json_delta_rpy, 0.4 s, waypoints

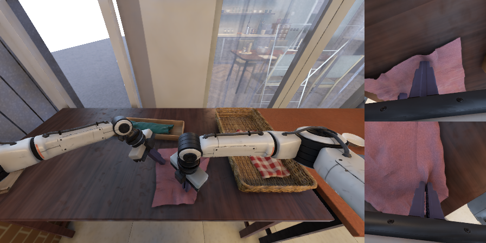R 361 -18 15, 0 1 -100, -73 -69 -1, 4. L 474 95 18, 0 -46 -89, 98 -17 9, 0. Base. Head 0 40. Camera 154 0 535, 77 0 -64, 0 -100 0

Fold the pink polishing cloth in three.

{"right": {"position": {"x": -7.2, "y": -12.8, "z": 11.1}, "rotation": {"roll": -0.2, "pitch": 0.2, "yaw": 0.0}, "grip": 0.05}, "left": {"position": {"x": 0.0, "y": 2.4, "z": -3.9}, "rotation": {"roll": 0.5, "pitch": 0.0, "yaw": 0.0}}, "base": {"forward": 0.0, "left": -0.1, "turn_left": 0.0}, "head": {"pan": 0.0, "tilt": -0.1}}
